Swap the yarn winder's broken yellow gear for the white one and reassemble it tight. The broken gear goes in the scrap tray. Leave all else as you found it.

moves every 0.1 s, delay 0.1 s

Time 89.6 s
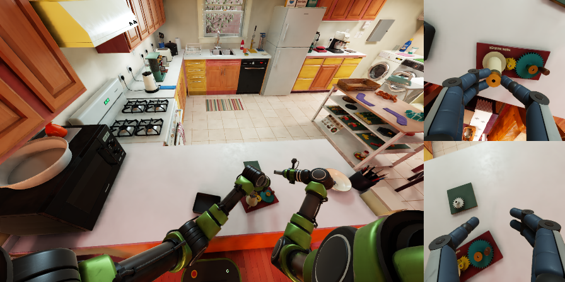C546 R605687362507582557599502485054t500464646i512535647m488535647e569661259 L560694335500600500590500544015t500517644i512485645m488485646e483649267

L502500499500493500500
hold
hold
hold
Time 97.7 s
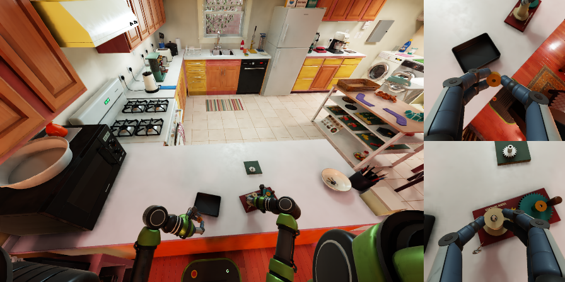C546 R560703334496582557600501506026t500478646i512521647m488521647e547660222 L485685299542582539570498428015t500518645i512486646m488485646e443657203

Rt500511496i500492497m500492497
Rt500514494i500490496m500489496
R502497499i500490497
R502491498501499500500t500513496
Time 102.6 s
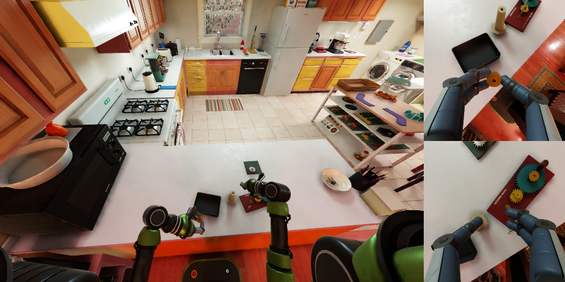C546 R554689336506597525582509444040t500471645i512528647m488528647e554662229 L485685298542582539570498428015t500518645i512486645m488485646e443657203

R528501503489520505500
R528501504489520505500
R528503504489520505500
R526507503490519505500
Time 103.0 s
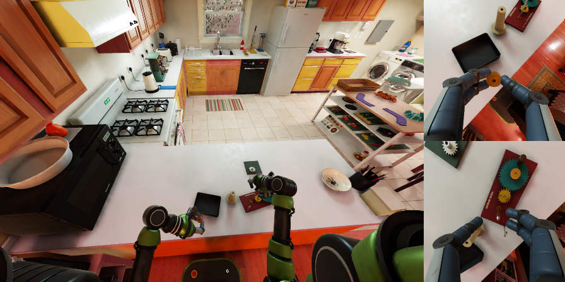C546 R564690337504599511566506425040t500471645i512528647m488528647e555663238 L485685298542582539570498428015t500518645i512486645m488485646e443657203

R524513502492517504500
R517526501494512503500
R511538500497507502500
R505541499
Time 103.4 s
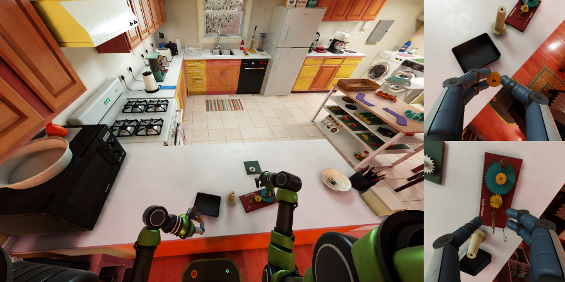C546 R570695338500600501550501414040t500471645i512528647m488528647e556663241 L485685298542582539570498428015t500518645i512486645m488485646e443657203

R503535499500501500500
R502522498
hold
hold
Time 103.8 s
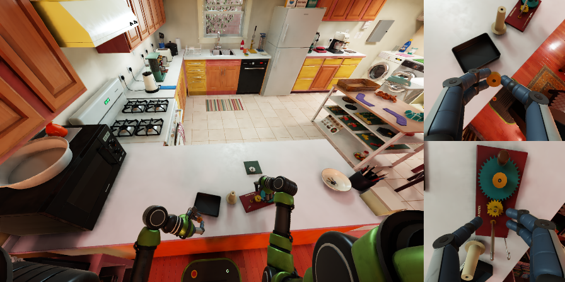C546 R571706338500600500549500413040t500471645i512528647m488528647e556663239 L485685298542582539570498428015t500518645i512486645m488485646e443657203

hold
hold
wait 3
R501509500t500505500i500495500m500495500
R501517501
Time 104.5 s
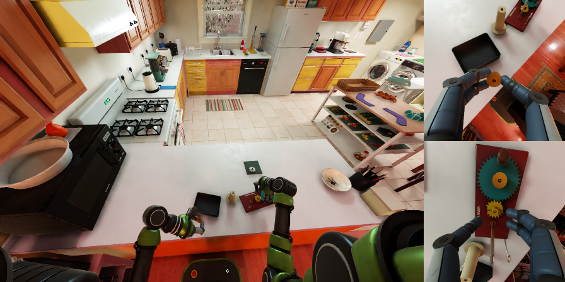C546 R571707338500600500549500413038t500472645i512527647m488527647e556663239 L485685298542582539570498428015t500518645i512486645m488485646e443657203

R502521501t500505500i500495500m500495500
R502520500t500505500i500495500m500495500
R502517499500500500500t500503499i500497499m500497499
R501515498t500502500i500497500m500498500
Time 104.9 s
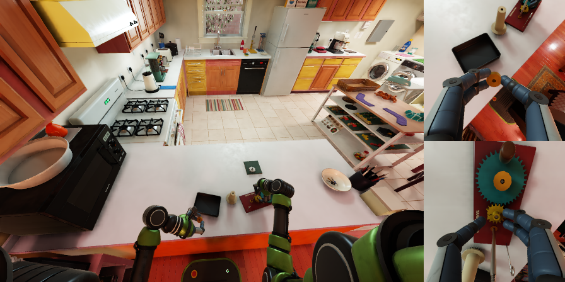C546 R571713339500600500549500413026t500478645i512521647m488521647e556663239 L485685298542582539570498428015t500518645i512486645m488485646e443657203

R501510499t500504499i500497499m500497499
Rt500499500i500501500m500501500
Rt500504499i500497499m500496499
Rt500499501i500500501m500500501
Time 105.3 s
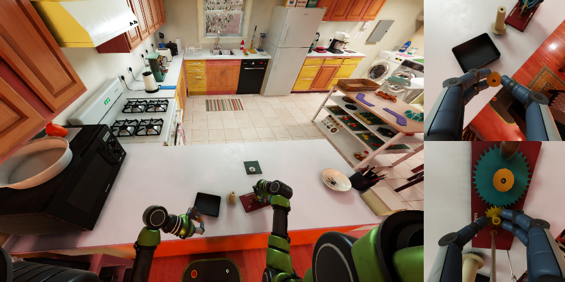C546 R571716339500600500549500413021t500481644i512519646m488519646e556663239 L485685298542582539570498428015t500518645i512486645m488485646e443657203

hold
Rt500502501i500498501m500498501
Rt500504500i500495500m500495500
Rt500505500i500494500m500494500
Rt500505500i500494500m500494500 Li500508497m500509496
Rt500505500i500494500m500494500
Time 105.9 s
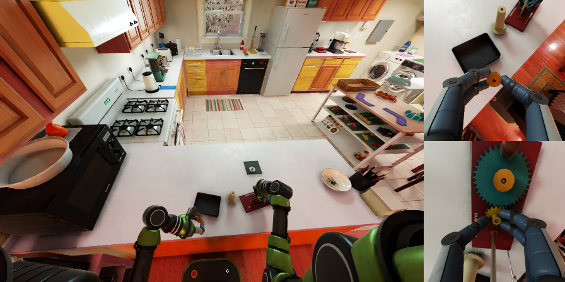C546 R571716339500600500549500413014t500484645i512515647m488515647e556663239 L485685298542582539570498428015t500518645i512486645m488485645e443657203

Rt500505500i500494500m500494500
Rt500505500i500494499m500499499
Rt500501500i500493499
Rt500502499i500497499m500496499
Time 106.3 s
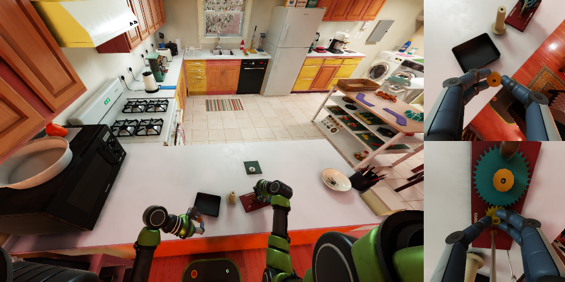C546 R571716339500600500549500413006t500488646i512510647m488512647e556663239 L485685298542582539570498428015t500518645i512486645m488486645e443657203

Rt500506497i500496498m500492498
R502500499t500507497i500495498
R502494499
R502487499i500494498
